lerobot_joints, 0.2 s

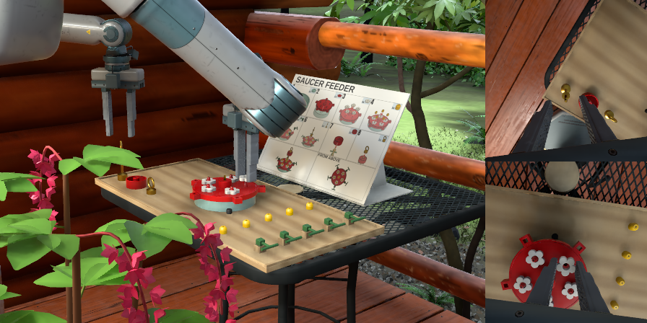R joints 37 33 -48 95 -132 98 65, 580 -245 811, 0 0 -100, -38 -92 0, 33. L joints 65 31 -86 100 -112 85 87, 571 131 876, 0 0 -100, 31 -95 0, 49. Torso joints 820. Camera -816 -1031 1292, 84 48 -27, 50 -87 0
{"right_j1.pos": 36.8, "right_j2.pos": 32.9, "right_j3.pos": -47.9, "right_j4.pos": 94.6, "right_j5.pos": -132.2, "right_j6.pos": 97.6, "right_j7.pos": 64.6, "right_grip.pos": 25, "left_j1.pos": 65.3, "left_j2.pos": 31.3, "left_j3.pos": -85.7, "left_j4.pos": 100.3, "left_j5.pos": -112.5, "left_j6.pos": 84.9, "left_j7.pos": 87.3, "left_grip.pos": 38, "t1.pos": 820.0}

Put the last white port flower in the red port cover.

{"right_j1.pos": 36.0, "right_j2.pos": 32.5, "right_j3.pos": -48.4, "right_j4.pos": 92.9, "right_j5.pos": -133.2, "right_j6.pos": 95.6, "right_j7.pos": 63.9, "right_grip.pos": 16, "left_j1.pos": 65.2, "left_j2.pos": 31.3, "left_j3.pos": -85.7, "left_j4.pos": 100.3, "left_j5.pos": -112.5, "left_j6.pos": 84.9, "left_j7.pos": 87.3, "left_grip.pos": 38, "t1.pos": 820.0}
